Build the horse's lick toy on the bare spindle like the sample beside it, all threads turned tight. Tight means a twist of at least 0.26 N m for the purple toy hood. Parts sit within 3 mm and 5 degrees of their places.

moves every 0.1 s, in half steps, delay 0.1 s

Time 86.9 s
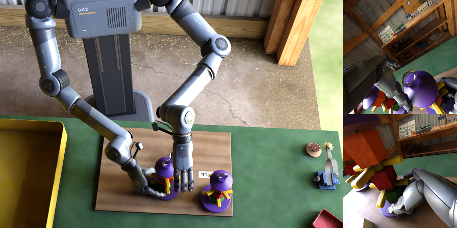C560 R505930418579561506502507400047t520503624i527589626m506544573r487540565e404880501 L524887412502599487488514598096t514515621i529398625m506393625r482393621e555854524

Lt503494502
hold
R496518495 L502504488t504494502
L505504481
L507506471t505496502
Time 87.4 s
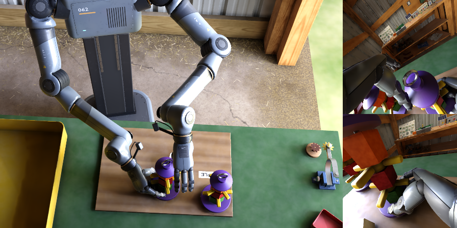C560 R505930418579562506502507400047t520503624i527589626m506544573r487540565e404880501 L524887411502599487488514598096t515513621i529398625m506393625r482393621e555854524

L506506463t504498501
L498506455t504500500
L488506448500500500500t504501500
L478504449t504502500
L467504453t505503499
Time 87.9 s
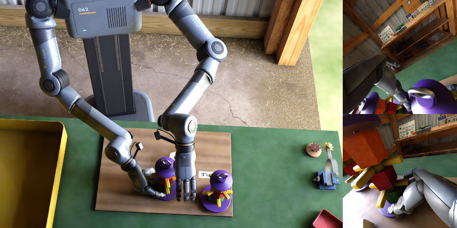C560 R505930418579562506502507400047t520502624i527588626m506544573r487540565e404880501 L526887402502599487488513598096t515514621i529397625m506393625r482393621e550852517

L456504465t505505498
R496518500 L448504475t506506498e469494474
L443506490t507507498
R497518499 L445506504t507507497
L454504520
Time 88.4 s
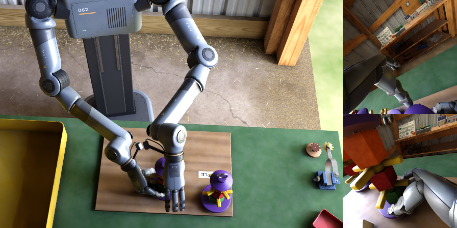C560 R504930418579561506502507400048t520501624i527588626m506544573r487540565e404880501 L515887394502599487489514598096t518511622i529397625m506393625r482393621e542851509

L459502531t501506497
R496518500 L471502539
L482502543t496505498
L496504545t495505498
L507502545t495504498
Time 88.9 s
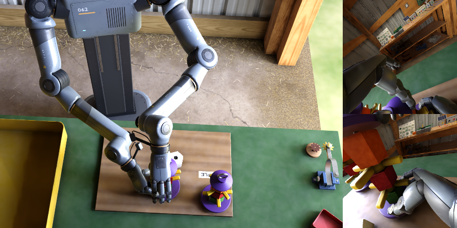C560 R504930418579561506502507400047t520502624i527588626m506544573r487540565e405880501 L505887403502599486488514598096t522514621i529397625m506393625r482393621e543855513

L519502544t494503498
L531504537t495501499
L542504527t495500499e536494532
L548504516t496499500
L551504502t496498500
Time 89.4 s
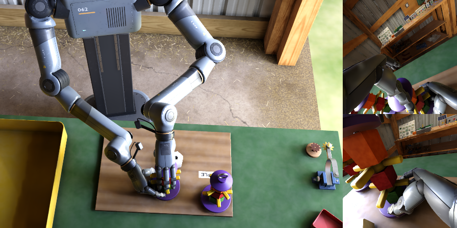C560 R504930418579561506502507400047t520502624i527589626m506544573r487540565e404880501 L510887414502599486488514598096t518518619i529397625m506393625r482393621e552856522

L551506491
L545504483
R497518497 L532504479
L521504478t500498502
L512504482t502497503
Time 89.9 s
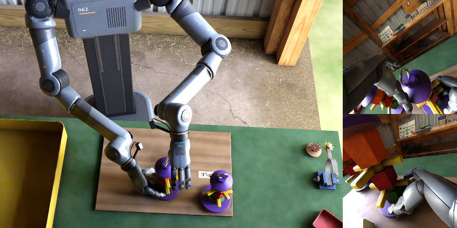C560 R504930418579562506502507400047t520502624i527589626m506544573r487540565e404880501 L522887413502599487488513598096t514517618i529397624m506393625r482393621e556854525

L506502489t503497503
Lt503497502
L502502495
Lt503497501
Lt503496501
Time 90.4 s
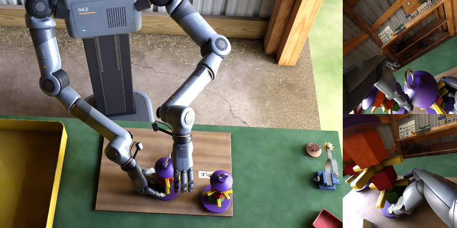C560 R504930418579562506502507400047t520502624i527589626m506544573r487540565e404880501 L524887412502599487488514598096t516515621i529397624m506393625r482393621e555854524

L504504489
L507502482t502496502
L507502471
L506502463t502496502
L500504454
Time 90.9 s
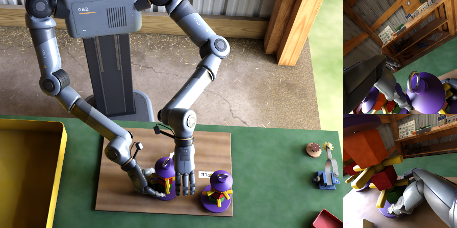C560 R504930418579562506502507400047t520502624i527589626m506544573r487540565e404880501 L525887408502599486488514598096t516514621i529397624m506393625r482393621e554853522

L491504449
L480504450t504496502
L469504454
L458502464
L450502476t504502500
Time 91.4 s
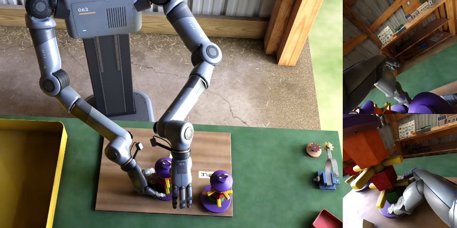C560 R504930418579562506502507400047t520502624i527588626m506544573r487540565e404880501 L522887397502599487488513598096t516508623i529397624m506393625r482393621e546852513

L448504490t504504499
R497518499 L451502502t503506498e487500490
L456502515t502506498
L461502526t500507498
L468504538t499508497
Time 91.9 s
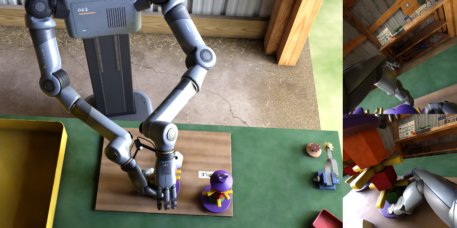C560 R504930418579561506502507400048t520502624i527588626m506544573r487540565e405880501 L509887397502599486488514598096t520508623i529396624m506393625r482393621e541852510

L482504543t498508497
L496504545t497507497
L509504546
L521504543t496504498
L532504538t496502499
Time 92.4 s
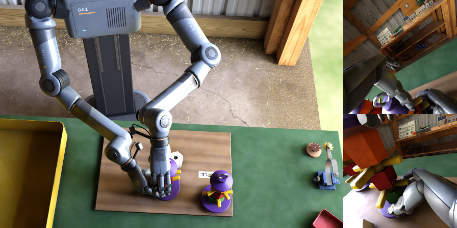C560 R504930418579561506502507400047t520502624i527588626m506544573r487540565e405880501 L506888409502599486488514598096t520516621i529396624m506393625r482393621e546856516

L542502527t495500500
L548504516e532490529
L551504502t496498500
L553504492t497497500
L545504483t498495501
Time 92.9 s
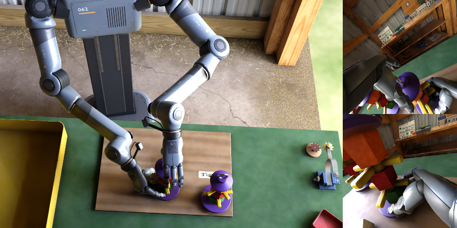C560 R504930418579561506502507400047t520502624i527589626m506544573r487540565e405880501 L517888415502599486488514598096t516517620i529396624m506393625r482393621e554855524

L534504479t499495502
L520502476t501496502
L514502481t502499501
L506502489
Lt503498501
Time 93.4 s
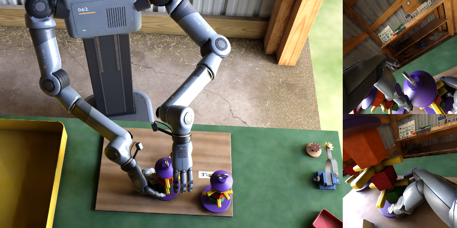C560 R504930418579561506502507400047t520502624i527589626m506544573r487540565e405880501 L524888412502599487488513598096t515515621i529396624m506393625r482393621e555854524

hold
Lt502496501
L501504493
L503504488t502496502
L507504482
L508504473t503496502
R497518497 L508504464t503494502
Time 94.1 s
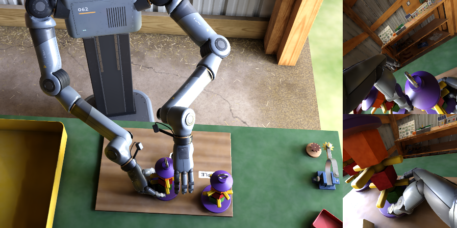C560 R504930418579562506502507400047t520503624i527589626m506544573r487540565e405880501 L524888410502599487488514598096t516515621i529396624m506393625r482393621e555854523

L502504454
L490504448t503494502
L478504449
L467504453
R496518500 L458504464t504500500
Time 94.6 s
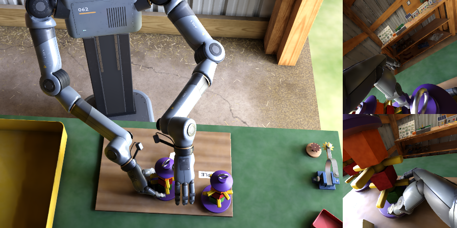C560 R504930418579562506502507400047t520502624i527589626m506544573r487540565e404880501 L524888400502599487488513598096t516509623i529396624m506393625r482393621e548852515

L452502475t504502499
L450502489t504504499
R498518501 L451502502
L454504516t502505498e498506501
L462504528
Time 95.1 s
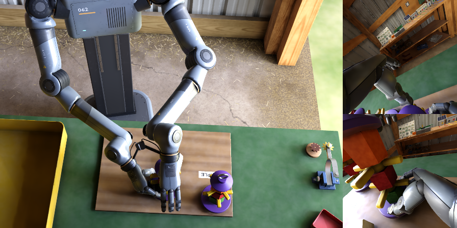C560 R504930418579561506502507400047t520502624i527589626m506544573r487540565e405880501 L512888395502599486488514598096t519508623i529396624m506393625r482393621e540852509

L472502536t500505498
L482502543
L496502545t498504499
L507502547t497502499
L521504543t496500500
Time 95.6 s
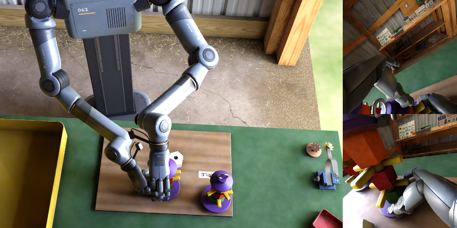C560 R504930418579561506502507400047t520502624i527589626m506544573r487540565e404880501 L505888405502599486488514598096t521509622i529396624m506393625r482393621e544856514

L534504538t496499500
L544502527t495499500
L550504515t495498500
L554504503t495497500e527486521
Rt496500500i500499500 L554504489t495496500
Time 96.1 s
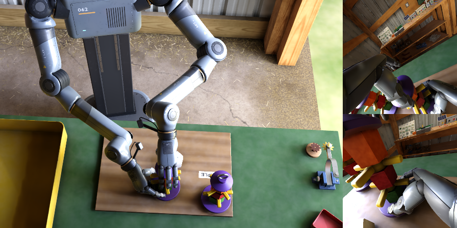C560 R505930418579561506502507400048t521503624i528590625m506544573r487540565e405880501 L512888415502599486488514598096t520511621i529396624m506393625r482393621e553857523

Rt496501500m500500499r500500499 L545504478t495496500
R495518498t496502500i500497500m500500498r500500498 L534502472
Rm500500497 L521502473t499497501
R495518498t496501500r500500498 L513502479t501498501
Ri500499500 L505502487t503498501
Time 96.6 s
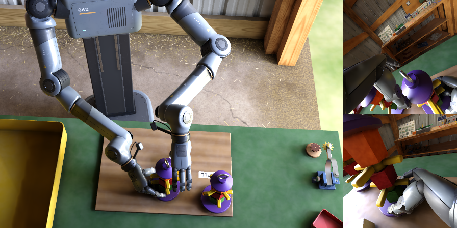C560 R505930418579561506502507400048t521503624i528591625m506544571r487540564e405880501 L523888413502599487488513598096t513510621i529395624m506393625r482393621e555854525

Rt496500500
Rm500500501r500500501 Lt504497501
Lt504498501
Ri500499500m500500502 L499502494t505498501
Rt496499499i500500501r500500501
Rr500500501 Lt505497501
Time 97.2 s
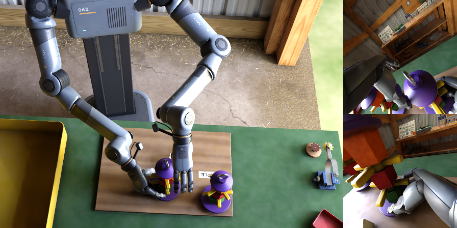C560 R505930418579561506502507400048t521503624i528591625m506544572r487540563e404880501 L524888411502599487488513598096t515511621i529395624m506393625r482393621e555854524

Rm500500501
Rt496500500i500499500r500500501
Rt496502500i500497499m500500499r500500499 Lt504498501
Rm500500498
Ri500498500r500500498
Rt496501500 Lt505497501
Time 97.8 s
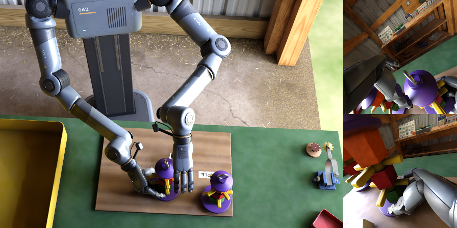C560 R505930418579561506502507400048t521502624i528591625m506544572r487540564e404880501 L524888411502599487488513598096t517512621i529395624m506393625r482393621e555854524

R497518499i500499500 L498502496
Rt496500500i500499500
Rm500500501r500500501 L498504494
hold
Rm500500502r500500502
Rt496499500
Ri500500501 L500504489
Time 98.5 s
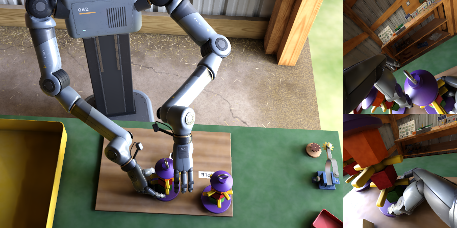C560 R504930418579562506502507400048t521502624i528591625m506544572r487540564e404880501 L524888412502599487488514598096t518511622i529395624m506393625r482393621e555854524

L503504481
L504504474t503498500
Rt496499500i500499500 L505504467
Rt496503500i500496500 L503504457t503497501
Rt496506500i499493500m500500497r500500497 L496504450t503498501
